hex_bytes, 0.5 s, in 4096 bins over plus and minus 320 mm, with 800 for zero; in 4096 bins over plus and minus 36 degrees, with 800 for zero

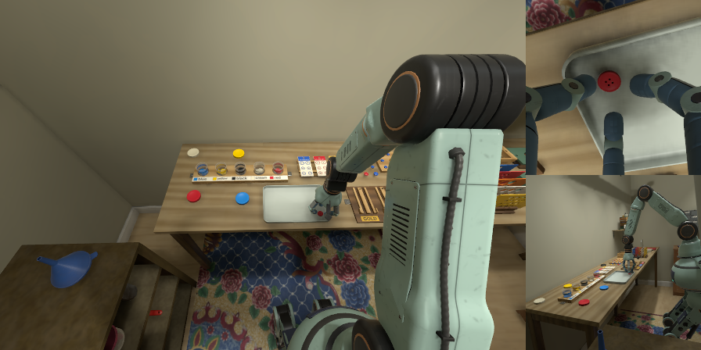R 232 696 371, 0 100 1, -73 0 69, 33, tips 0 -25 146, 21 12 146, -21 13 146. Base. Camera 734, 0 79 62, 100 0 0

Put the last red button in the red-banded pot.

8017F084086D7F8844D3280081A8007EA7F180081D7ED800800800800
